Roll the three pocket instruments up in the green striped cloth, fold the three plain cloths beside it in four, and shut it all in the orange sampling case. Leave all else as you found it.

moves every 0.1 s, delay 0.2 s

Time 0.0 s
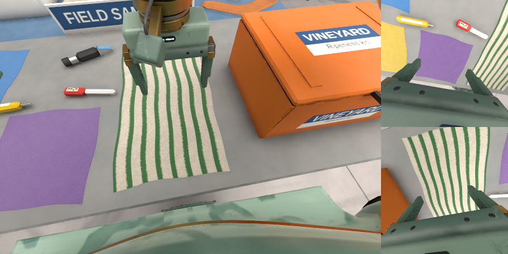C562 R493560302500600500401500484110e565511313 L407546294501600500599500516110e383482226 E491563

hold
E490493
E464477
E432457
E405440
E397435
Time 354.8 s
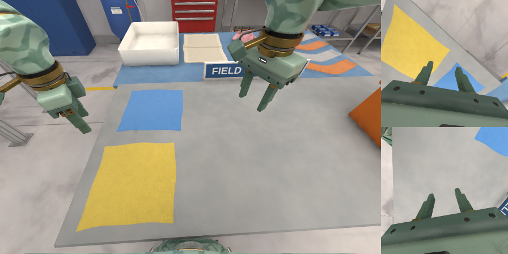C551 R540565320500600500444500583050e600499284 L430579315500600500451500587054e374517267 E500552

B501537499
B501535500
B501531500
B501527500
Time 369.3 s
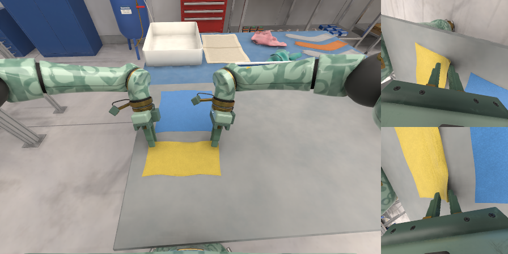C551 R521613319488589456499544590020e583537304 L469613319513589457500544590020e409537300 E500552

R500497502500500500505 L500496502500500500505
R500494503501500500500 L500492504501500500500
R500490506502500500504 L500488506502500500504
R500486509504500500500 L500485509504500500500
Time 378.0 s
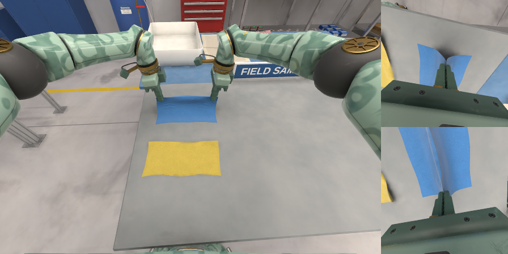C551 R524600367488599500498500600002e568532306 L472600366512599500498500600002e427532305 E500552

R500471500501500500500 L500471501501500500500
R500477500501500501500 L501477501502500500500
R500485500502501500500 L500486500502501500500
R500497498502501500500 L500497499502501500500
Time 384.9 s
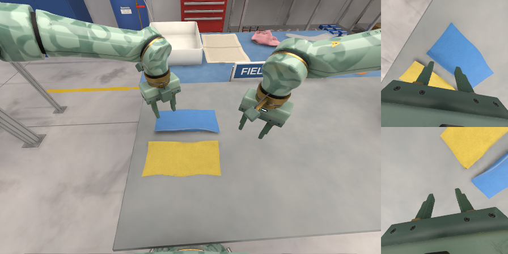C551 R548593317499600500414499551051e608510286 L480597341500600500586500551051e422519302 E500552

R503499492500484499500 L517507506500516500500
R502500492500484500500 L517508505500516500500
R502500492500485500500e502497497 L517510505501515500500
R502500492500486500503e502494496 L516509505501514500503
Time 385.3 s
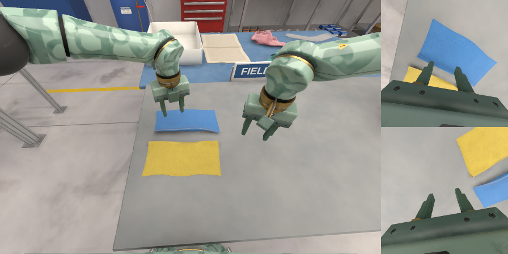C551 R549593313500600500404500526051e609509284 L488600344500600499596501527051e432522305 E500552

R502499492500486500500e502495496 L516510504500514500500
R502500493500487500500e503499497 L515509504500512500500
R501499494500489500500e503502498 L513508504501511500500
R501499495500493500500e503505499 L508505502501508500500
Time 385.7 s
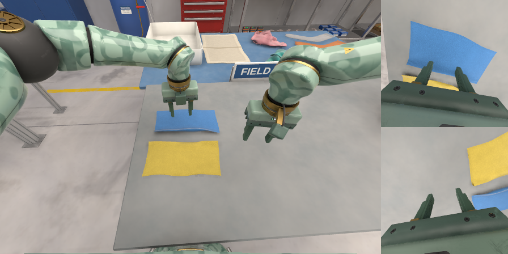C551 R550594311500600500400500506054e610508283 L495605346499600499600501507054e439526306 E500552

L504502501
R500500499500499500500
L500499499
hold
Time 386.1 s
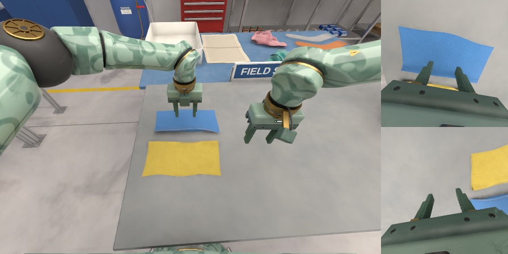C551 R551593309500600500400500499054e612509282 L497606347499600500600501500054e442528306 E500552

hold
hold
L500503501
L500507502
L500510503
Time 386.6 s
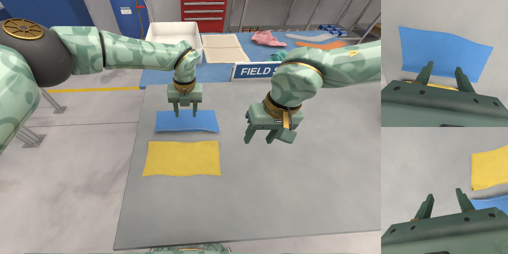C551 R551594309500600500400500499054e612509282 L497607347499600500600501500054e442528306 E500552

L500510504
L500511504
L500511504500500499500
L500510503
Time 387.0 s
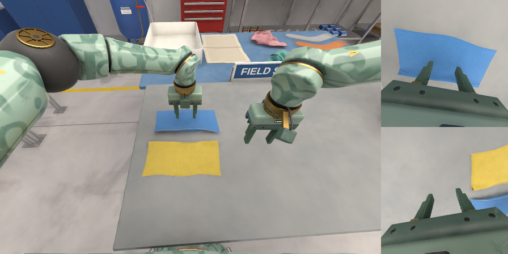C551 R551594309500600500400500500054e611509282 L497611349499600500600501500054e444532306 E500552

L500507502
L501504501
hold
hold
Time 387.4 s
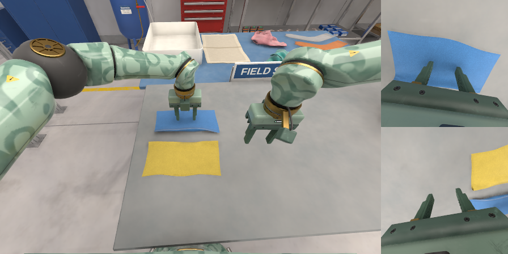C551 R551594309500600500400500500054e611509282 L497615350500600499600500500054e445534306 E500552

hold
L499500500
L499502500
L500503499
L500503499
L500504499
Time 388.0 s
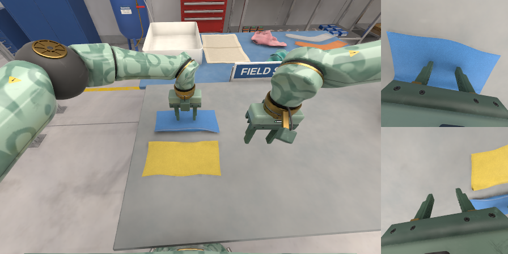C551 R551594309500600500400500500054e611509282 L497615350500600500600500500054e445535306 E500552

L500504500
L500503499500500500492
L500502499
hold
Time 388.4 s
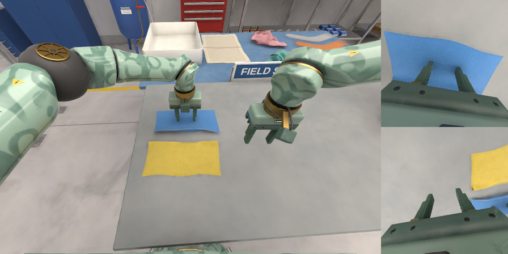C551 R551594309500600500400500500054e611509282 L497617350500600500600500500054e445536306 E500552

hold
L500503500500500500490
R500499500 L500503500500500499490
hold
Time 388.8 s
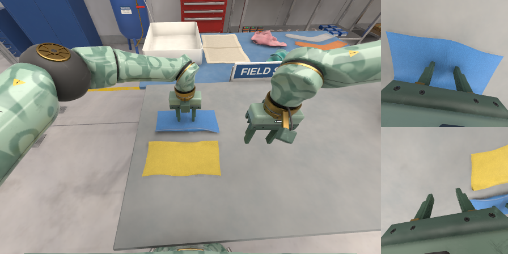C551 R551594309500600500400500500054e612509282 L497617350500600500600500500037e445536307 E500552

hold
L501503499500500500493
hold
hold
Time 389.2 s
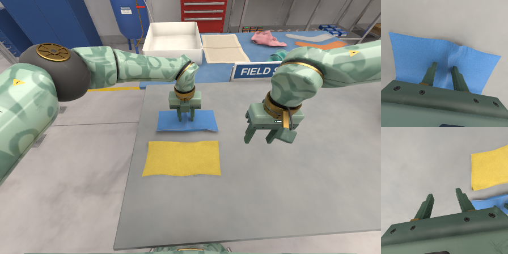C551 R551593310500600500400500500054e612509282 L497617350500600500600500500030e445536307 E500552

L500504499
L500503499500500499490
hold
L500504499500500500503
